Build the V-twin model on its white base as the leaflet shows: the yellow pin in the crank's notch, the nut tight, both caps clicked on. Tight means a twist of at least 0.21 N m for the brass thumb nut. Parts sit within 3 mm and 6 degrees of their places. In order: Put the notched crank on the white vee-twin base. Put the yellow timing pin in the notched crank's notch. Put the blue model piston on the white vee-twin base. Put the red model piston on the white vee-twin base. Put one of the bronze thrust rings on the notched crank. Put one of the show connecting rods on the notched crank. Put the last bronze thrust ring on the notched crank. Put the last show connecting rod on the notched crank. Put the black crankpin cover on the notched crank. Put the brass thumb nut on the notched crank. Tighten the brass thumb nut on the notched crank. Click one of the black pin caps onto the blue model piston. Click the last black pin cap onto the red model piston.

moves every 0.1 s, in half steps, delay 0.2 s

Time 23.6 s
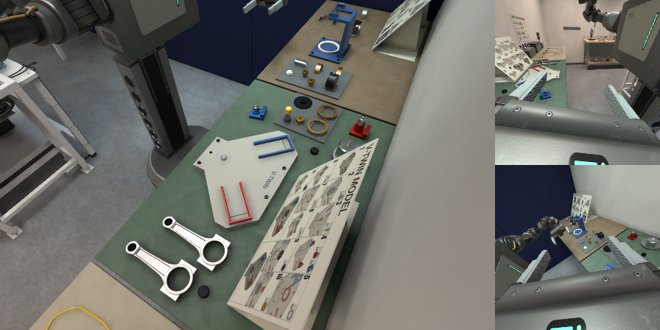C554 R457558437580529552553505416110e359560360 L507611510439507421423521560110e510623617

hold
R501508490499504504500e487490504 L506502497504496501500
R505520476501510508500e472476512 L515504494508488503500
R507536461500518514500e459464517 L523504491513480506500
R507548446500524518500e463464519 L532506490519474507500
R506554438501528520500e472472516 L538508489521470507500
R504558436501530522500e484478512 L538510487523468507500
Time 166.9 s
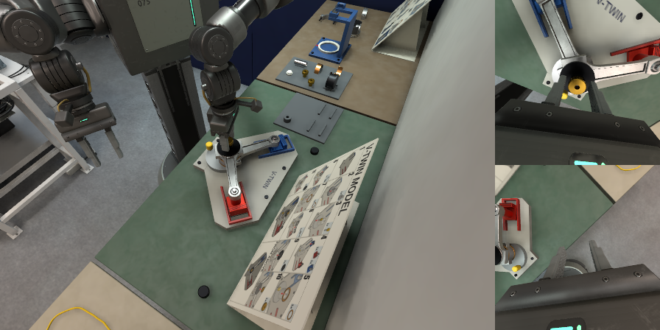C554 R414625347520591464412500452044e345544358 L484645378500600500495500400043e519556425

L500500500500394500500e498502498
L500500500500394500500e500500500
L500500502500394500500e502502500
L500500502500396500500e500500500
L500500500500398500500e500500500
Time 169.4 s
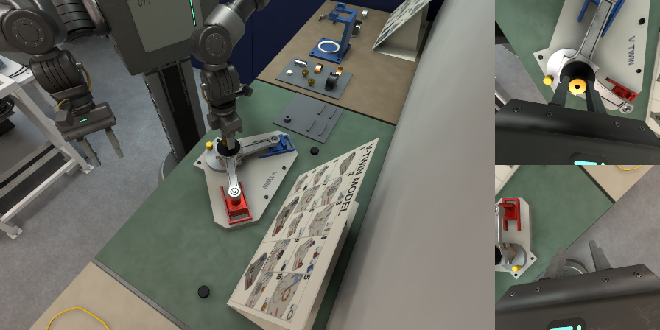C554 R414625347520591464412500452044e345544357 L484645378500600500541500409031e515550426

L500500500500612500500
L500500500500612500500e492490501
L500500500500612500500e500498500
L502500500500612500500e504504499
L502500500500612500500e500500500
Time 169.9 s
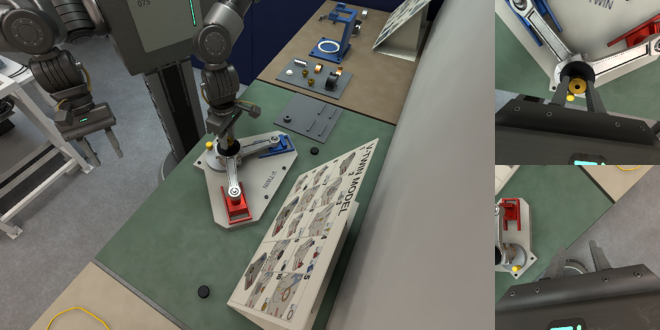C554 R414625347520591464412500452044e345544358 L484645378500600500444500417031e512545427

L502500500500612500500e498500500
L502500500500612500500e500500500
L502500500500612500500e500500500
L502500500500612500500e500500500
L502500500500610500500e500500500
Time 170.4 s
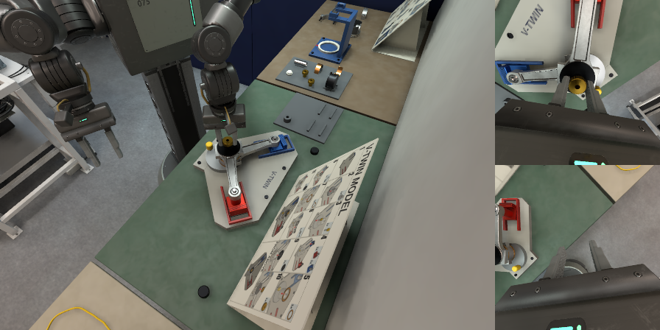C554 R414625347520591464412500452044e345543357 L484645378500600500400500505031e512545427

L502500500500612500500e502500500
L502500500500614500500e502502500
L502500500500610500500e502502500
L502500500500612500500e498496502
L502500500500612500500e498498500
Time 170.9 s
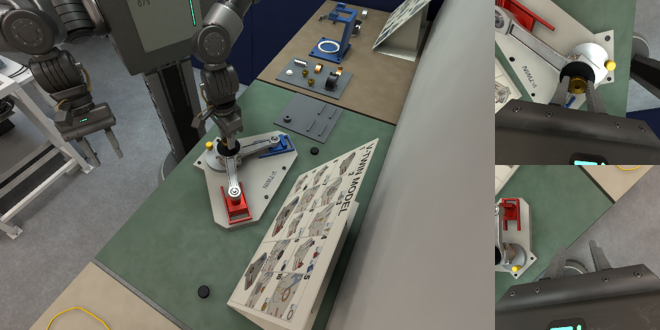C554 R414625347520591464412500452044e345543357 L484646378500600500452500588031e512545427

L502500500500612500500e498498500
L502500500500612500500e498498500
L502500500500612500500
L502500500500604500500
L502500500500566500500
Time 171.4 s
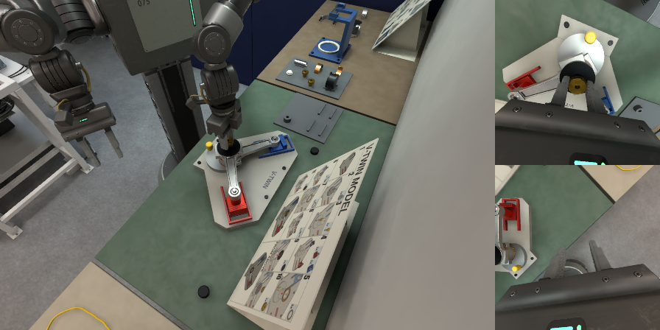C554 R414625347520591464412500452044e345543357 L484646378500600500550500587031e511545427

L502500500500526500500
hold
hold
L502500500500500500514
L502500500500500500512
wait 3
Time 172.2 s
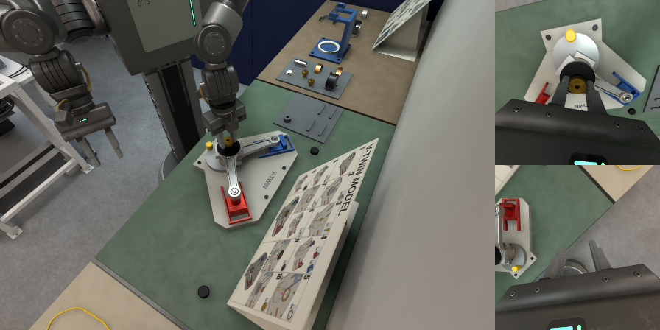C554 R414625347520591464412500452044e345543357 L484646378500600500580500560031e509542427

hold
L498498500500492500500
L498498500500454500500
L500500500500414500500
L502500500500392500500
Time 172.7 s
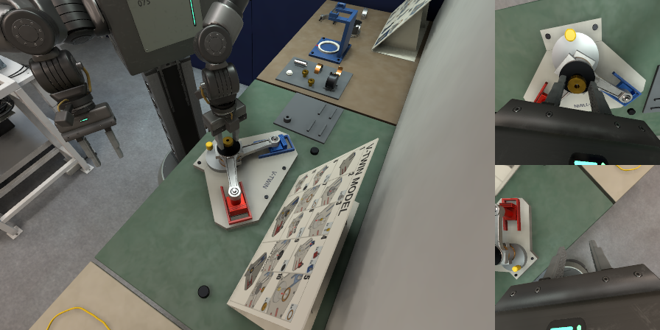C554 R414625347520591464412500452044e345543357 L484645378500600500576500565043e510543427

L500500500500388500500
L500500500500390500500
L500500502500388500500
L500500500500388500500
L500500500500390500500
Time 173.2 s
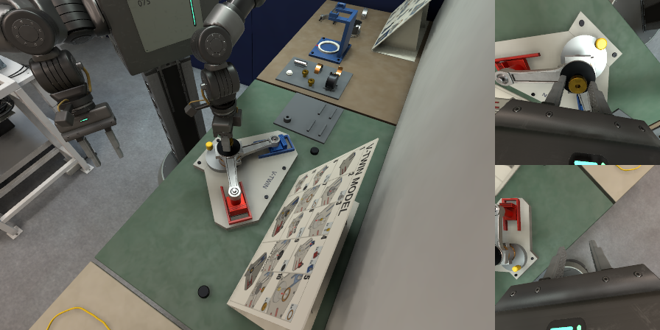C554 R414625347520591464412500452044e345543357 L484645378500600500499500600043e514548426

L502502500500390498500
L500500500500390500500
L500500502500388500500e508514499
L500500502500388500500e502504500
L500500500500388498500e494496499
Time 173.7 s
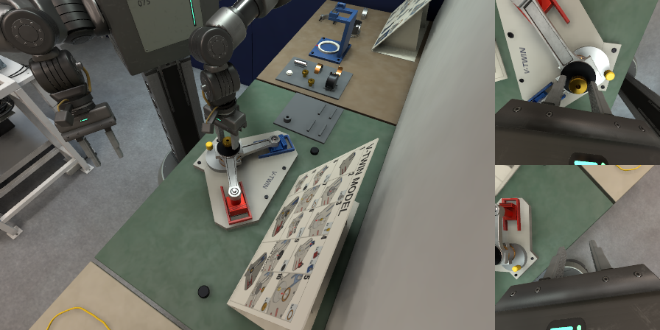C554 R414625347520591464412500452044e345543357 L484645378500600500414500551043e518556425

L500500500500390500500
L500500500500390500500e500500500
L500500502500388500500e498498500
L500498502500390500500e496494499
L500500502500388500500e502502500
